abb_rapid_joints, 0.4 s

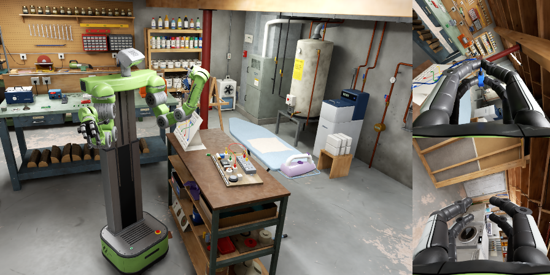R joints 41 -7 96 55 39 -72 22, 581 -538 566, 90 -41 -11, 0 -24 97, 30, tips 18 -23 147, 18 23 147, -18 23 147, -18 -23 147. L joints 7 33 75 51 -15 144 -71, 257 376 699, -85 52 -7, 20 44 87, 0, tips 19 3 146, 18 -6 146, -18 -10 146, -18 11 146. Torso joints 759. Base. Camera 1716 -1076 1091, -62 68 -39, 73 68 4
T_ROB_R: MoveAbsJ [41.2,-7.2,96.2,54.9,38.9,-72.2,21.7], vmax, fine, tool0;
T_ROB_R: g_MoveTo 30.0;
T_ROB_R: Set_thumb [18.3,-23.2,146.7];
T_ROB_R: Set_index [18.4,22.8,146.7];
T_ROB_R: Set_middle [-18.4,23.0,146.8];
T_ROB_R: Set_ring [-18.4,-22.7,146.8];
T_ROB_L: MoveAbsJ [7.2,32.8,74.7,50.7,-14.7,143.5,-71.1], vmax, fine, tool0;
T_ROB_L: g_MoveTo 0.0;
T_ROB_L: Set_thumb [18.6,3.3,146.1];
T_ROB_L: Set_index [18.4,-5.5,146.1];
T_ROB_L: Set_middle [-18.4,-10.5,145.8];
T_ROB_L: Set_ring [-18.4,10.6,145.5];
Set_torso [758.5];
Set_base [0.0,0.0,0.0];

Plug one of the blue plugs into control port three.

T_ROB_R: MoveAbsJ [41.4,-7.6,96.4,55.2,39.1,-72.4,21.8], vmax, fine, tool0;
T_ROB_L: MoveAbsJ [7.3,32.6,75.1,50.9,-14.4,143.2,-71.0], vmax, fine, tool0;
T_ROB_L: Set_thumb [18.8,-26.8,125.1];
T_ROB_L: Set_index [18.4,36.2,113.7];
T_ROB_L: Set_middle [-18.4,30.8,115.7];
T_ROB_L: Set_ring [-18.4,-30.3,116.2];
Set_base [59.7,-19.2,1.4];
